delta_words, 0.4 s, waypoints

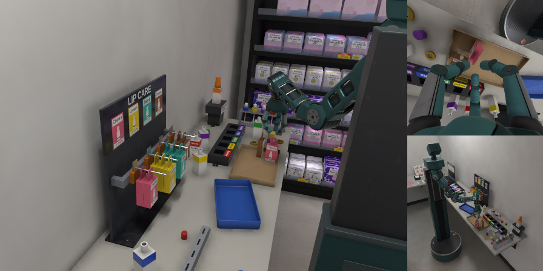R 332 552 1320, 0 100 1, -44 0 -90, 23, tips 0 -20 152, 17 10 152, -17 10 152. Base. Camera 708, 2 41 91, 100 -5 0

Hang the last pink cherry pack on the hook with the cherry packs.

R right 2 down 33 near 3 cw 1 close 1t500501500i499500500m500500500 B500500500
